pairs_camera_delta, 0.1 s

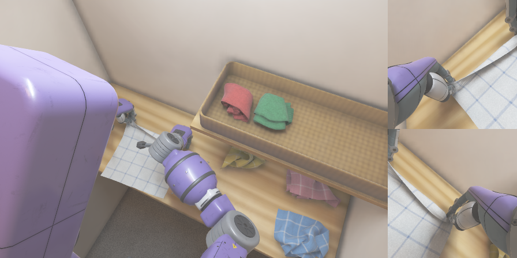R -50 59 1008, 4 50 86, 33 -82 46, 0, tips 16 54 119, 24 60 126, 4 51 122, -12 52 122. L -242 -22 1064, 1 54 84, -60 68 -42, 0, tips 16 -56 117, 23 -60 126, 4 -54 125, -13 -50 122. Base. Camera 1748, -5 -49 -87

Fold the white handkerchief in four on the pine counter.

R: position x=+5 y=-2 z=+13 rotation rx=-2.1 ry=+0.3 rz=+1.9 thumb thumb_x=+5 thumb_y=+25 thumb_z=-18 index index_x=-5 index_y=-27 index_z=-13 middle middle_x=+1 middle_y=-6 middle_z=-3 | L: position x=+4 y=-2 z=+14 rotation rx=-3.4 ry=-3.2 rz=+0.3 thumb thumb_x=+5 thumb_y=-23 thumb_z=-16 index index_x=-4 index_y=+30 index_z=-15 middle middle_x=+1 middle_y=+12 middle_z=-7 ring ring_x=+0 ring_y=+0 ring_z=+0 | base forward=+0 left=+0 turn_left=+0.0
